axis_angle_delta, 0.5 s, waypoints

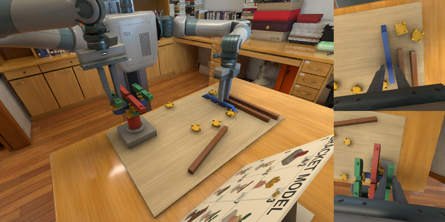R 507 -295 965, 0 0 -100, -2 -100 0, 17. L 575 211 799, 0 0 -100, 1 100 0, 30. Base. Camera 1012 -413 1223, -70 45 -56, 58 81 -7

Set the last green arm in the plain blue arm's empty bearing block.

right position: 0.1 0.0 -0.4; gripper: 0.9
left position: 0.0 0.1 -1.4; rotation: -0.06 0.23 -0.97 0.9
base: 0.0 0.0 0.0
